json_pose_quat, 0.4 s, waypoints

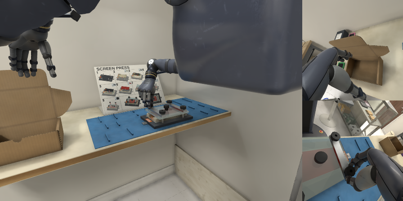R 546 -43 70, 0 0 -100, -64 77 0, 19, tips 16 30 123, 22 68 126, 6 61 123, -10 41 58, -21 40 53. L 464 375 266, 0 0 -100, -81 -58 0, 96, tips 15 12 123, 21 -106 124, 4 -106 125, -13 -107 122, -28 -104 102. Camera -114 298 301, 85 -45 -27, -48 -88 -3
{"right": {"position": [0.546, -0.043, 0.070], "rotation": [0.002, -0.339, 0.941, 0.001], "gripper": 0.019, "thumb": [0.016, 0.030, 0.123], "index": [0.022, 0.068, 0.126], "middle": [0.006, 0.061, 0.123], "ring": [-0.010, 0.041, 0.058], "little": [-0.021, 0.040, 0.053]}, "left": {"position": [0.464, 0.375, 0.266], "rotation": [0.000, -0.890, 0.456, -0.001], "gripper": 0.096, "thumb": [0.015, 0.012, 0.123], "index": [0.021, -0.106, 0.124], "middle": [0.004, -0.106, 0.125], "ring": [-0.013, -0.107, 0.122], "little": [-0.028, -0.104, 0.102]}}

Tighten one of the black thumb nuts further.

{"right": {"position": [0.544, -0.045, 0.071], "rotation": [0.001, -0.118, 0.993, -0.003], "gripper": 0.003, "thumb": [0.019, 0.066, 0.106], "index": [0.021, 0.044, 0.117], "middle": [0.005, 0.048, 0.118], "ring": [-0.010, 0.042, 0.056], "little": [-0.021, 0.041, 0.052]}, "left": {"position": [0.463, 0.375, 0.267]}}
